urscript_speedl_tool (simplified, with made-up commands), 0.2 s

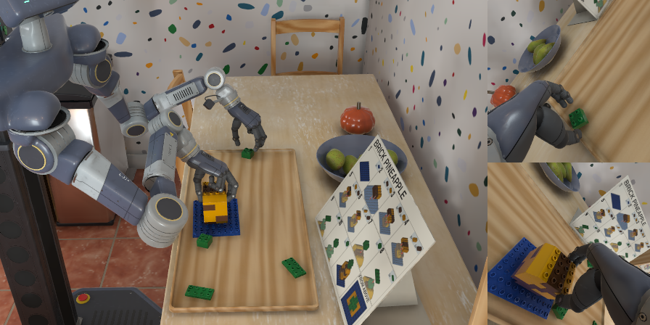R -94 894 1239, 2 97 -22, 100 -1 6, 57, tips 14 10 124, 24 82 125, 6 82 125, -10 43 56, -22 42 51. L -6 943 1591, 0 100 0, -91 0 41, 51, tips 15 -14 124, 24 -79 125, 6 -79 125, -10 -40 66, -21 -39 60. Base. Camera 1734, -1 54 84, 100 2 0

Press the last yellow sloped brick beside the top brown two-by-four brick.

right: speedl(in_tool([-0.005, 0.001, -0.016, 0.00, 0.00, 0.00]), a=5)
right: rq_move(142)
right: set_thumb([0.000, 0.000, 0.000])
right: set_index([0.000, 0.000, 0.000])
right: set_middle([0.000, 0.000, 0.000])
right: set_ring([0.000, 0.000, 0.000])
right: set_little([0.000, 0.000, 0.000])
left: speedl(in_tool([0.000, -0.002, 0.001, 0.00, 0.00, 0.00]), a=5)
left: rq_move(121)
left: set_thumb([0.000, 0.000, 0.000])
left: set_index([0.000, 0.000, 0.000])
left: set_middle([0.000, 0.000, 0.000])
left: set_ring([0.000, 0.000, 0.000])
left: set_little([0.000, 0.000, 0.000])
set_base([0.000, 0.000, 0.00])
